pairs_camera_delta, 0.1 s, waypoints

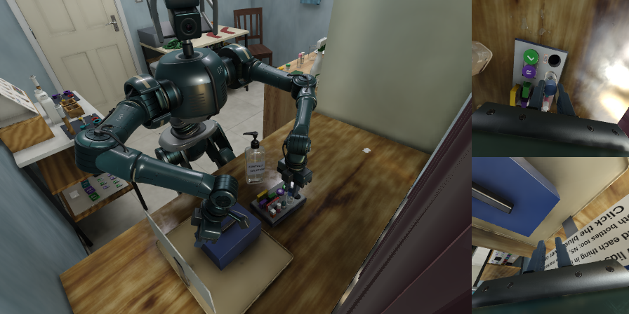R -104 232 677, -38 73 57, 7 64 -77, 20. L 198 121 854, 5 76 65, 63 48 -61, 23. Base. Camera 744, -5 -76 -65

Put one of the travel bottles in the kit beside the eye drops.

R: position x=+0 y=+0 z=+0 rotation rx=-0.1 ry=-0.2 rz=-0.6 | L: position x=+0 y=+5 z=+4 rotation rx=+0.2 ry=+0.7 rz=+0.6 grip=-5 | base forward=+1 left=-1 turn_left=+0.0
